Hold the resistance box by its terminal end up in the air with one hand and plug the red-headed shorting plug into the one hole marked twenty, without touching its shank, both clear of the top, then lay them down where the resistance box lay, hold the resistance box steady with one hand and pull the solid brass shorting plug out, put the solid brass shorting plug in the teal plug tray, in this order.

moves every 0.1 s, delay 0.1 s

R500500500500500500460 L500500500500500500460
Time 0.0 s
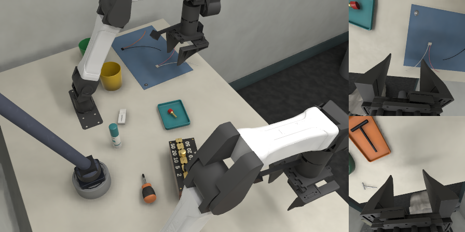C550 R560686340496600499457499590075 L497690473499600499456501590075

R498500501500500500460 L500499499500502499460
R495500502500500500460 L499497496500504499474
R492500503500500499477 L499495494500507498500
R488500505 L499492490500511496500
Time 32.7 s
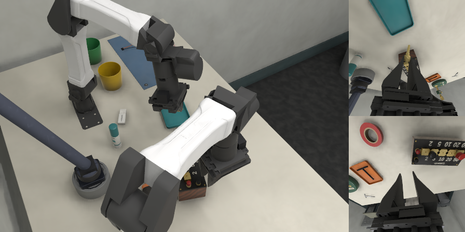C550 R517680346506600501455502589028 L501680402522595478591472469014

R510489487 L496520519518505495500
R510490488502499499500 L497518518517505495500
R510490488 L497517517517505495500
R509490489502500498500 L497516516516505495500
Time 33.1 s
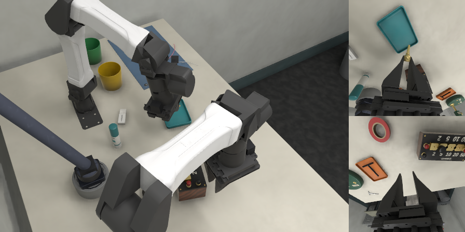C550 R521678341507600502455501589028 L498689409525597499588477458014

R508491490502500498500 L497515514515504496500
R507492491 L498515512514504496500
R506493492502499499500 L499515510513504497500
R505494493 L499515509511504498500
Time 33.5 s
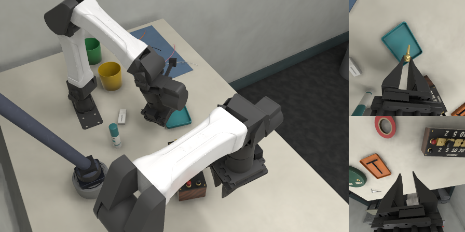C550 R524676337508600503455501589028 L497694415530594516585482451014

R504494494 L499512507509503499500
R503495496502500499500 L499508504506502499500
hold
hold
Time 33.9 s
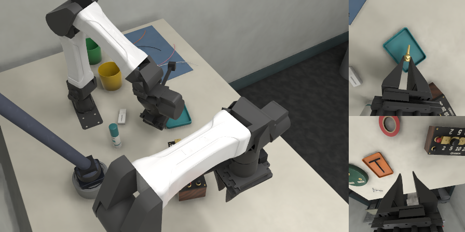C550 R526675334508600504455501589028 L496699417532591525583486447014

hold
L501509501503502500500
L501515501504502501500
L500518500504503501500
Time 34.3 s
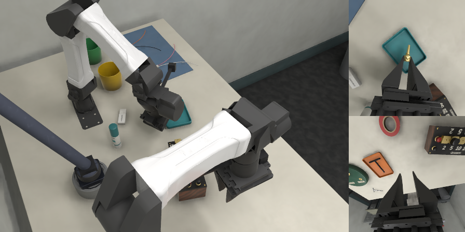C550 R526675334508600504455501589028 L496700417532591526583486446014

L501517499
L501514500503502500500
L500512501503502501510
L500508501503502501506
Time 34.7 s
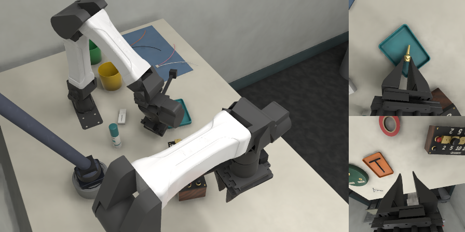C550 R526675334509600504455501589028 L496706417531591527582488445014

hold
hold
hold
hold
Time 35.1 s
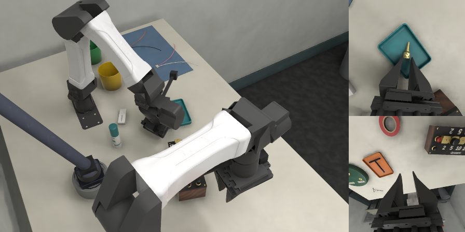C550 R526675334509600504455501589028 L496707417531591528582489444020

L499501500502501500513
L499496500
L499490500
L500479500
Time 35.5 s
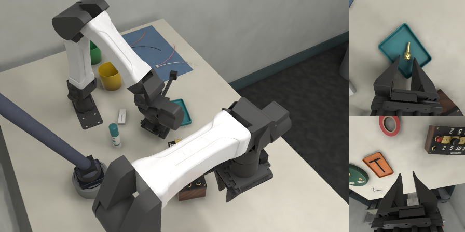C550 R526675334509600504455501589028 L495706417530591529582491443033

L502466500
L502454507
L500448516
L497449523
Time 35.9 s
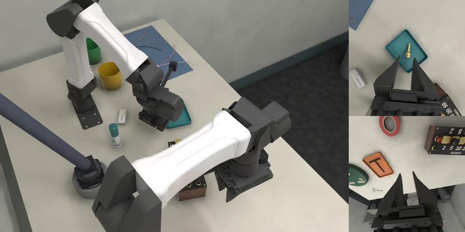C550 R526675334509600504455501589028 L495695419530591529582491443033

L496455526
L496464522
L498472516
L499483508
